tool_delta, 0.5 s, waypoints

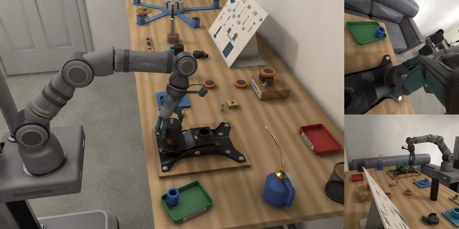R -5 696 779, 16 98 13, -75 20 -63, 64, tips 13 3 104, 20 86 105, 5 75 105. Base. Camera 817, -1 64 77, 100 1 0

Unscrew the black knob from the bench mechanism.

R500500500500500500477t501529496i500485502m500484497 B500500500
